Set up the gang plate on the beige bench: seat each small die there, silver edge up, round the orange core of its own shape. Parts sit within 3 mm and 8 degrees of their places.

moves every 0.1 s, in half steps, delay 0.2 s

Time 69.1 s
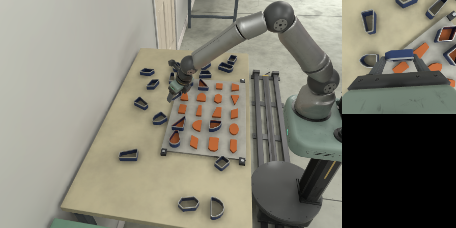C544 R497710497476594522567500574076e585603475

R559500434478484472500
R557500434478484472500
R557500434480484471500
R557500434480484469500
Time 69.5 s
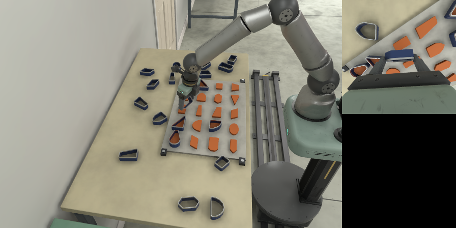C544 R510709483494600504558500582076e588600479

R557500434482484469500e492506512
R559502434482484469500
R559502436484484469500
R557502434486484468500
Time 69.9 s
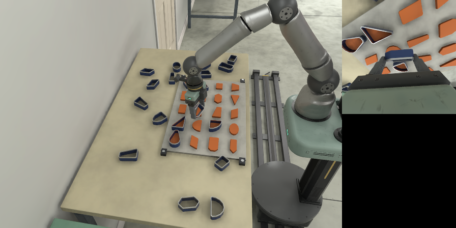C544 R522709468517598491547500588076e587601481

R559502434486484468500
R559502436486484468500
R557502436488486468500
R557502436490484467500
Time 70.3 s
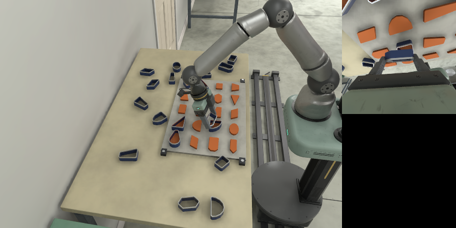C544 R534710456538591485537500593076e584603480

R559502436490484467500
R554502441490486469500
R545502451493488473500
R535506461496490478500
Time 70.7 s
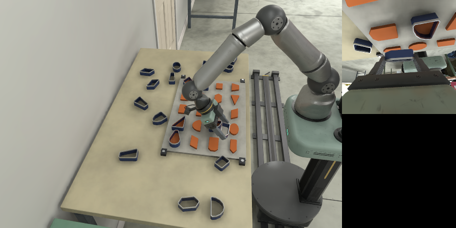C544 R548710440563576484524500597076e577610476

R523514473497494486500
R513520485498496492500
R505524495
R502522498
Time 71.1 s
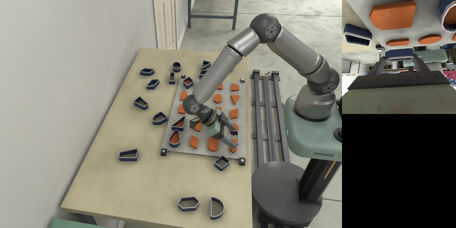C544 R553712434572568486519500598076e574614473

R500516500
hold
hold
hold
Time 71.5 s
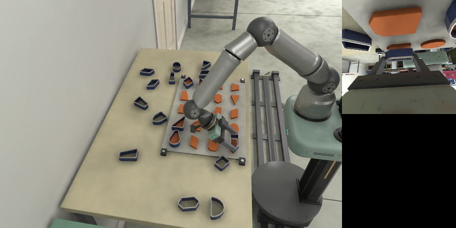C544 R554716434573567487518500598076e571617472

R498506500500502500500
R498510500
R498514502502502498500
R500514500
R500514500
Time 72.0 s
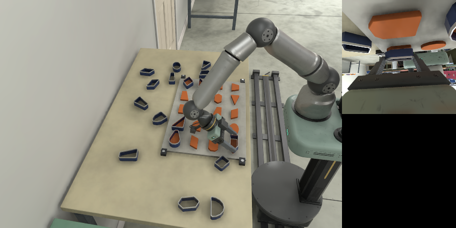C544 R554718434573567486519500598076e571618472

R500510500
R500506500
hold
hold
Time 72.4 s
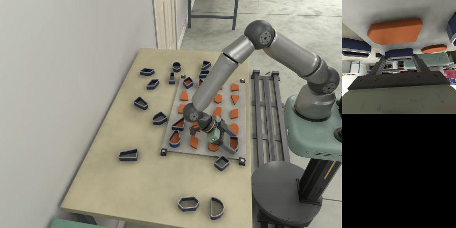C544 R554720434573567486519499598076e569620472

R500500500500500500500
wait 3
R500500500500500500510
hold
hold
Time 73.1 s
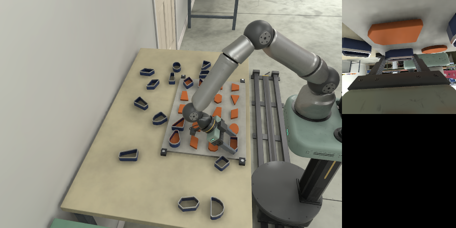C544 R554720434573567486519500598076e569619472

hold
R500492500
R500474500502500502500
R500460498
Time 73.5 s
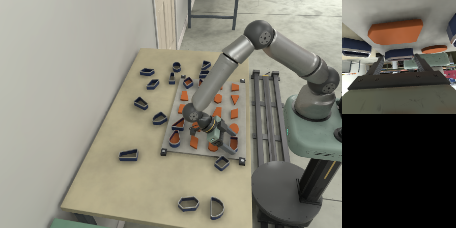C544 R554720434573567486519500598086e570619472

R492460489501500506500
R477470476498498513460
R463484458500496522460
R453496444501494528460
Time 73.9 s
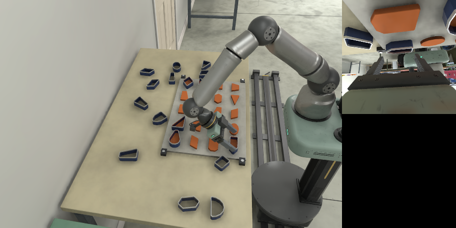C544 R552712432571570486519500598086e574614471

R442500434500492531468
R435502429500492533500
R435502425500492533500
R435502425500490533500
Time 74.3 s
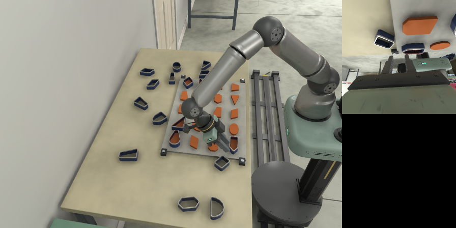C544 R543711421557581489515503599016e575614465

R435502427502490532500
R435504427502492532500
R435504427502492530500
R435504427503490528500
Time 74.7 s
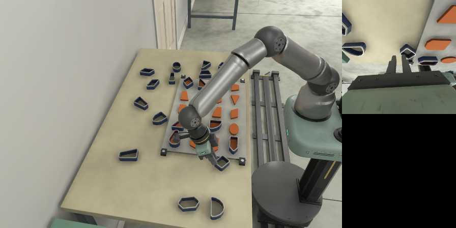C544 R528711405537593493507504600015e574618455

R435506425503490528500
R438508431503490528500
R446510439503492524500
R456512451502494520500
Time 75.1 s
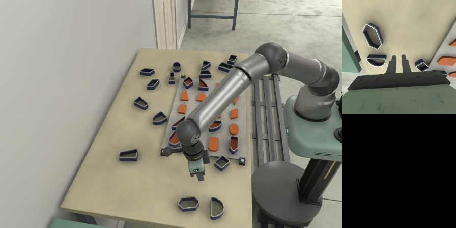C544 R512712386514599498498503600015e573629439

R467518468503496514500
R482520481502498508500
R493516493501498504500
R498510500
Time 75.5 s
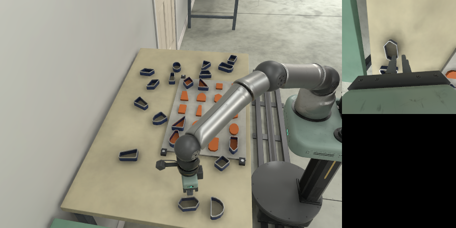C544 R504715377502600500493500600015e572637433

hold
hold
hold
R500518500
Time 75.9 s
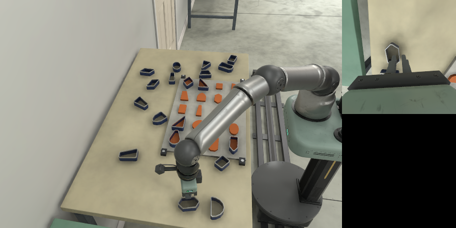C544 R503717376500600500492500600015e572638432

R500538500
R500538500
R500524500
R500512500
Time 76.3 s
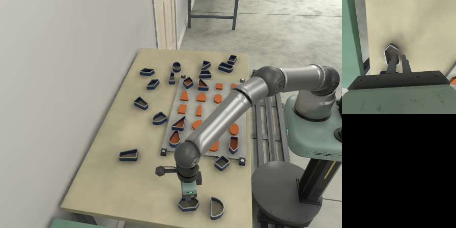C544 R503722376500600500493500600015e571640431

hold
hold
R500500500500500500485
hold
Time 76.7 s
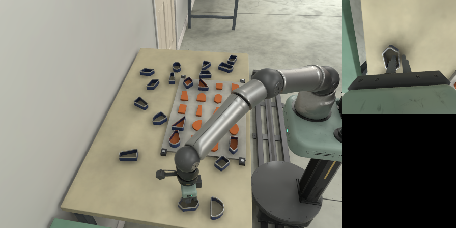C544 R503725376500600500493500600015e571641431

hold
hold
R500498500
R500482500
R500464502
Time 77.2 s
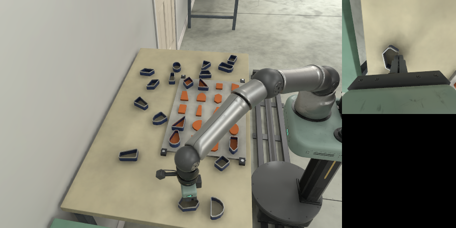C544 R503725376500600500493500600001e571641431

R502452512498496500500
R507450527500492500500
R514456552500486500500
R520468572500480500500
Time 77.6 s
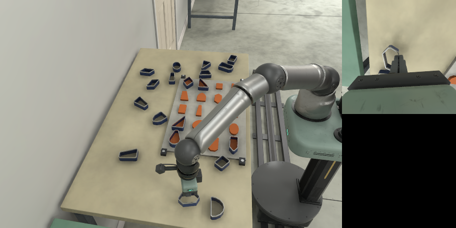C544 R504715379500600500490500599001e572634434

R523484589500476500500
R527494599500474500500
R528498603500472500500
R526498603500472498500
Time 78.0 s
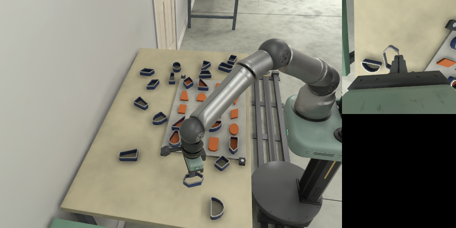C544 R509711398500600500472500596001e577618448

R528500601502472498500
R528500603502472500500
R529498600500472500500e523462567
R528498601500472500500
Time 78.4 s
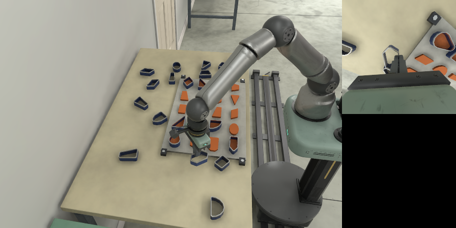C544 R515711421500600500452500588001e582607462

R528500601500472500500
R529500600500472498500
R529498600500472498500
R528500601500472500500
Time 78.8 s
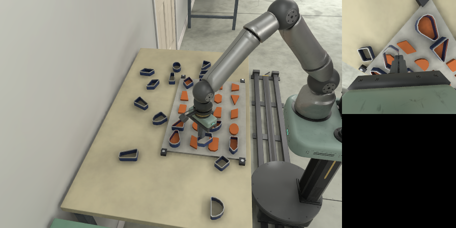C544 R521711440500600500436500577001e586602472

R529500598502472500500
R529500600502472500500
R529498600500472500500
R529498600500472500500
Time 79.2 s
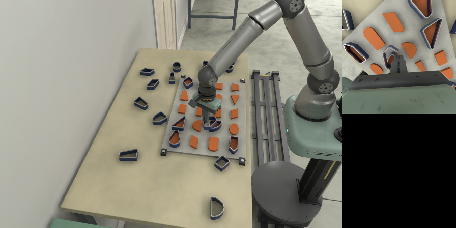C544 R528711466500600500419500559001e595596486

R529500600500472498500
R529500598500472498500
R529498598500472500500
R531500598502472500500
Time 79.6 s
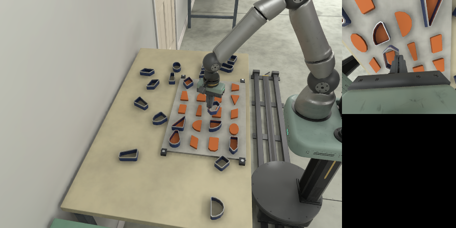C544 R533711485500600499410501543001e600594494

R529508586502476500500
R524516571500480500500
R516522550500486500500
R508524531500492500500
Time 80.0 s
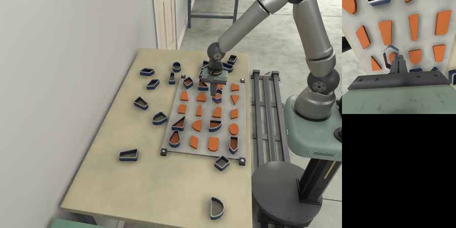C544 R540713507500600500403500523001e607593504

R505518513500496500500
R501510504
R500506500
R500502500
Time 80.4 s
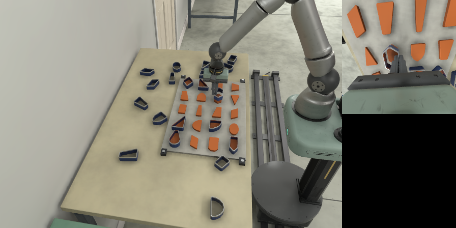C544 R542717511500600500402500518001e605595507

hold
hold
R500508500
R500516500
R500518500
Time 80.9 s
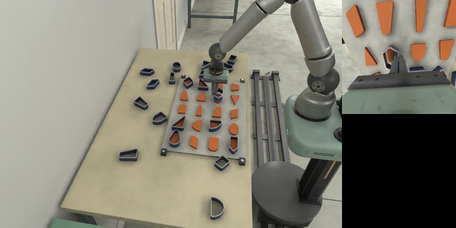C544 R541717511500600500402500519001e605595507

R500514500502500500500
R500512500
R500510500
R500506500
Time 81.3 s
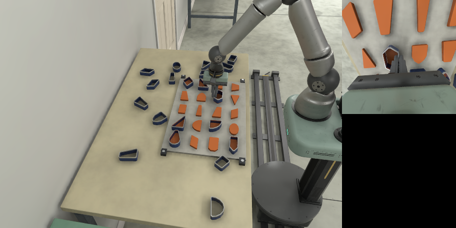C544 R541721511500600501402500519001e603596507

hold
hold
R500502500500500500514
hold
hold
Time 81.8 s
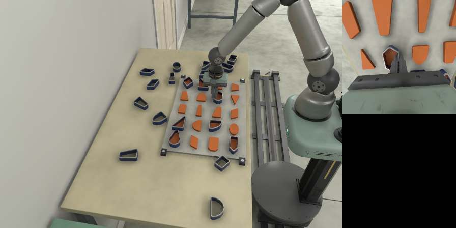C544 R541722511500600500402500519001e602597508

hold
R500488500
R500468500
R497458507
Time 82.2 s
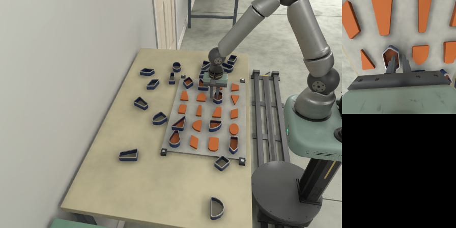C544 R541722511500600500402500519015e602597508

R491458518500498500500
R481472536500496500500
R470488555500494500500
R461498573500494500500
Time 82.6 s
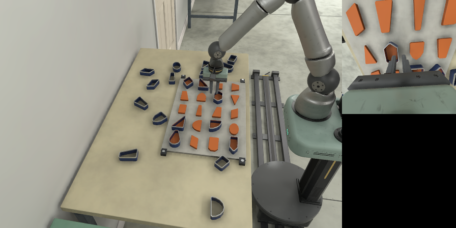C544 R541714513500600501402500518015e606594506

R453500586500492500500
R451502593500490500500
R449502595500490500500
R451500593500492500500
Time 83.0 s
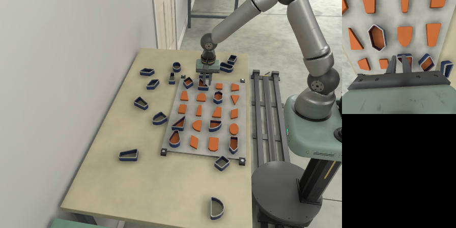C544 R531713531500600500401500512015e601602517

R451500593500492500500
R449502593500492502500
R449500593500492502500
R450500591502490500500
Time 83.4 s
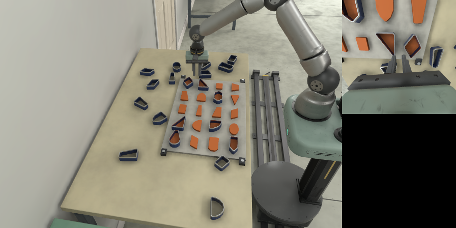C544 R520713552501600500400501505015e594613528

R449500593502490500500
R451502585500492502500
R457506575500494502500
R469510559502494502500
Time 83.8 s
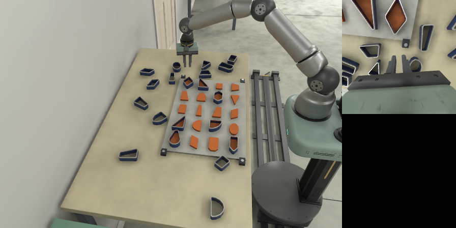C544 R508713572501600500400501498015e585631536

R479516539
R488516521
R494512509500498500500
R498506502
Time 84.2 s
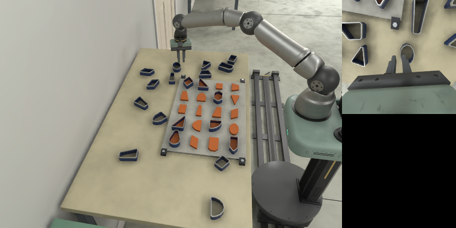C544 R502716583500600500400500495015e579644538

hold
R500502500
hold
hold
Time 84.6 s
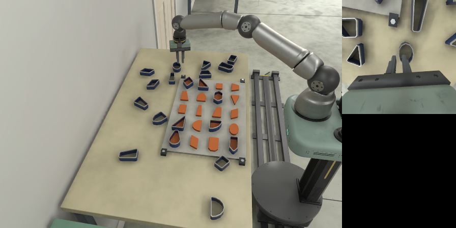C544 R502717584500600500400500494015e579645539

R500520500
R500538500
R500536502
R500522502
R500512500
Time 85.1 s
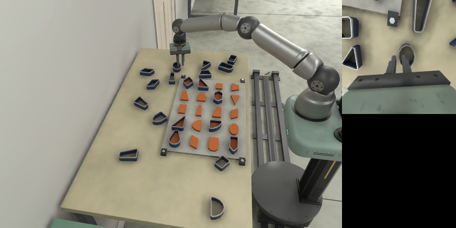C544 R502723584500600500400500494015e579647539

hold
hold
R500500500500500500485
hold
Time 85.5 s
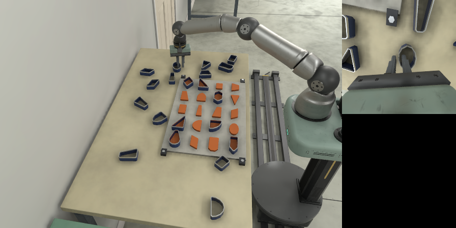C544 R502725584500600500400500494015e578648539

hold
hold
R500492500
R500474500
R503458493
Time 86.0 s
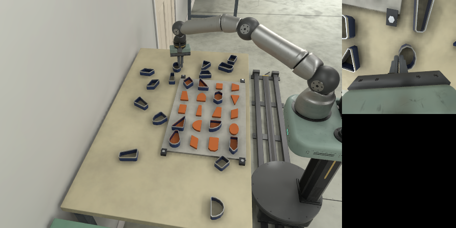C544 R502725584500600500400500494003e578648539

R509448482
R518450464500502500500
R526462444500504500500
R535476426500504500500
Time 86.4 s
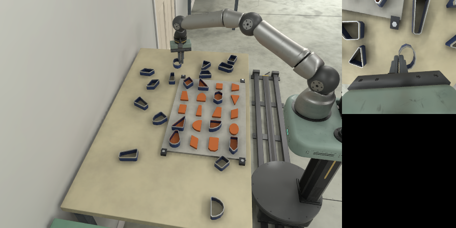C544 R504714580500600500400500494003e582638538

R542490412500504500500
R545498406500506500500e543424469
R545500404498506498500
R547500403498504498500
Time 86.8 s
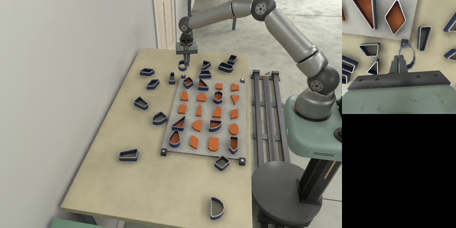C544 R511711564500600501400500498003e589623533

R547498403500504500500
R545498404500506500500
R545500404498506498500
R545500406498506498500
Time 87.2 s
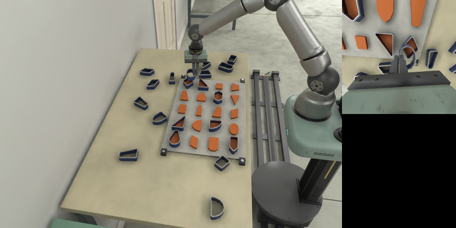C544 R523711540500600501400500502003e598606521

R545498406500504500500
R545500404500504500500
R545500406500506498500
R545500406500506498500
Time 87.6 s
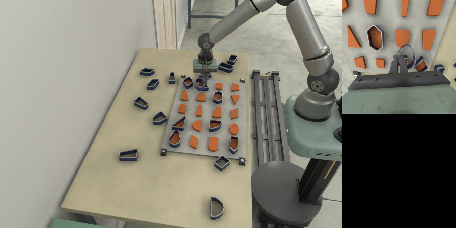C544 R533711519500600501400500506003e604597511

R547498403498504500500
R547498403498504500500
R545500406500506500500
R543500406500506500500
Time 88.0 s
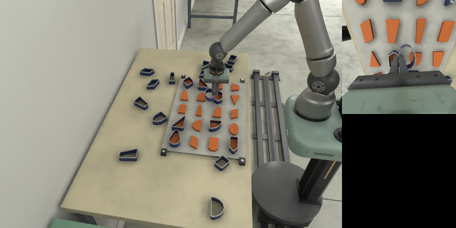C544 R543711498500600500401500510003e610591500

R545498404500506500500
R545500406500506498500
R545500406498504498500
R542504412498504500500
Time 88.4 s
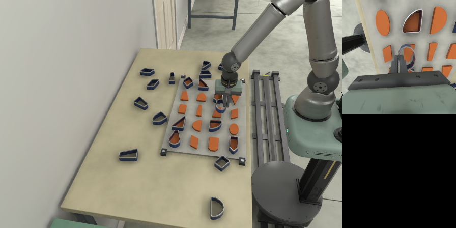C544 R553711477500600501401500515003e614587490

R536512424500504500500
R527518440
R519524460500502498500
R510522478498502500500
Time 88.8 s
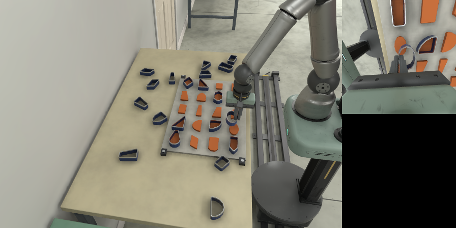C544 R562714460500600501402500518003e615586483

R503516493
R500508500
hold
hold
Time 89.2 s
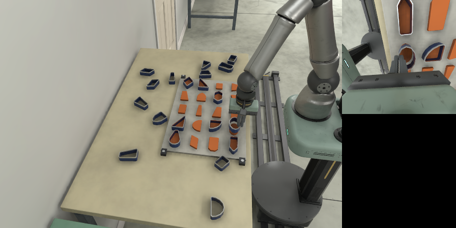C544 R563717457500600500402500518003e612587483

hold
R500506498500504500500
R499512496500508500500
R499516496
R500516498500502500500
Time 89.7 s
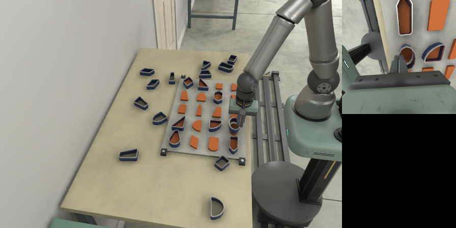C544 R563718457500600500402500520003e611587483

R500514500
R500510500
R500506500
hold
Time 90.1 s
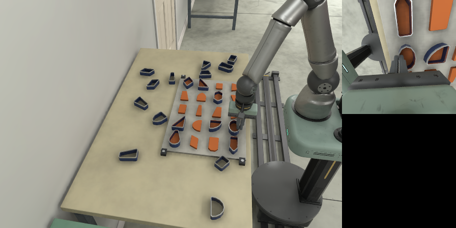C544 R563722456500600500403500522003e608589483

hold
R500500500
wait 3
R500500500500500500514
hold
hold
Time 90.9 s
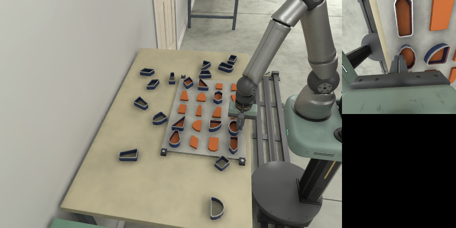C544 R563722456500600500403500522015e608589483

hold
R500494500
R500476500
R497462496500502500500
R493460487500506500500
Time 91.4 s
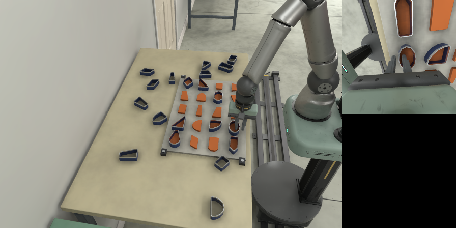C544 R563720456500600500403500522017e610588483

R489470474500510500497
R479484453500516500500
R471496436500524500500
R465502425500530500500
